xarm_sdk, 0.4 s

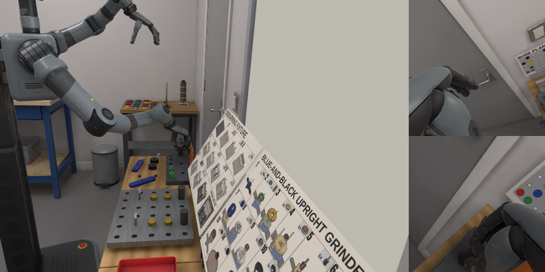R 644 -116 882, 0 -1 -100, 100 -5 0, 17, tips 17 29 123, 25 63 125, 6 63 125, -13 40 61. L 512 33 1384, 0 0 -100, -100 0 0, 96, tips 17 13 122, 29 -106 123, 6 -107 125, -18 -107 121. Base. Camera 159 -1385 1412, 41 85 -32, 91 -42 4
right.set_servo_cartesian([644.4, -116.1, 881.6, 179.9, 0.4, 87.2])
right.set_gripper_position(151)
right.move_thumb(16.7, 29.3, 123.5)
right.move_index(24.9, 62.6, 124.6)
right.move_middle(5.6, 63.0, 124.6)
right.move_ring(-13.2, 40.4, 61.2)
left.set_servo_cartesian([511.8, 33.1, 1384.1, 180.0, 0.0, -90.0])
left.set_gripper_position(850)
left.move_thumb(16.9, 12.7, 121.9)
left.move_index(29.1, -106.0, 123.5)
left.move_middle(5.6, -106.9, 124.6)
left.move_ring(-18.0, -107.0, 121.0)
base.move(0.0, 0.0, 0.0)

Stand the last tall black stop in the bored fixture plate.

right.set_servo_cartesian([642.3, -121.1, 915.0, 179.7, 0.5, 86.7])
right.set_gripper_position(17)
right.move_thumb(18.2, 45.3, 119.0)
right.move_index(23.9, 54.6, 122.6)
right.move_middle(5.6, 55.6, 121.6)
right.move_ring(-13.2, 41.4, 57.8)
left.set_servo_cartesian([511.8, 32.8, 1384.1, 180.1, 0.0, -90.0])
base.move(0.1, 0.0, 0.0)
